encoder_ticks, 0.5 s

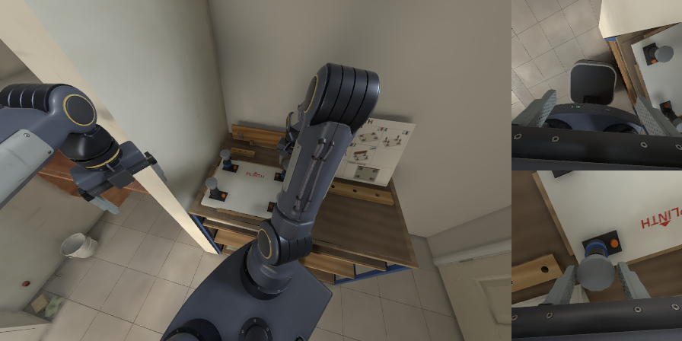R joints 27 9 -29 109 -9 47 25, 257 -513 141, 0 0 -100, 96 26 0, 57. L joints -44 25 0 80 -14 89 47, 377 -15 366, 0 0 -100, 0 -100 0, 110. Torso joints 580. Base. Head -46 52. Camera 23 -56 727, 42 -44 -79, -73 -69 0
2354,2147,1717,3288,1943,2584,2332,57,1544,2332,2053,2961,1886,3065,2579,110,580,0,0,2048,1519,2641

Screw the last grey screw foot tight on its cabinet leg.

2430,2142,1803,3288,1921,2588,1581,57,1544,2332,2053,2960,1885,3065,2579,110,580,0,0,2048,1520,2640
